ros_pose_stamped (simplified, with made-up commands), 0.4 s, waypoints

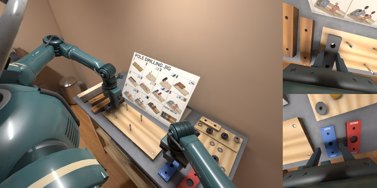R 362 -258 54, 0 0 -100, -2 -100 0, 59. L 394 158 77, 0 0 -100, 0 -100 0, 35. Base. Camera 120 -338 618, 53 53 -66, 70 -72 -2
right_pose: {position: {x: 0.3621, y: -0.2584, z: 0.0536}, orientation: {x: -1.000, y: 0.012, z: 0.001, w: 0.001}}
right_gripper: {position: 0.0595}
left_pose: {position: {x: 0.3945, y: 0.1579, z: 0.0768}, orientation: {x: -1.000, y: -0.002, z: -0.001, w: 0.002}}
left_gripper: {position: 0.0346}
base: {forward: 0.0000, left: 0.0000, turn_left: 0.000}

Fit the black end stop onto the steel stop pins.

left_pose: {position: {x: 0.3947, y: 0.1580, z: 0.0690}, orientation: {x: -1.000, y: -0.002, z: -0.002, w: 0.002}}
left_gripper: {position: 0.0002}
